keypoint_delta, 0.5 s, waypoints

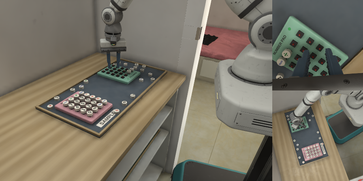R -87 404 905, 1 100 0, -98 1 -21, 30. Base. Camera 482, 2 51 86, 100 -4 0

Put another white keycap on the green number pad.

R385521456475500533523499467
